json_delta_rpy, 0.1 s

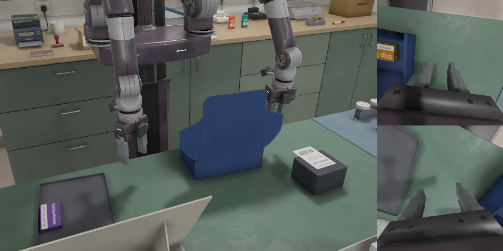R 435 -204 106, 1 0 -100, -53 85 0, 68. L 429 309 136, -16 1 -99, 8 100 0, 34. Base. Camera 1343 -424 689, -81 36 -46, 40 92 1

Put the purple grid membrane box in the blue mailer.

{"right": {"position": {"x": 5.8, "y": -22.5, "z": -2.1}, "rotation": {"roll": -0.1, "pitch": -0.1, "yaw": -3.5}}}
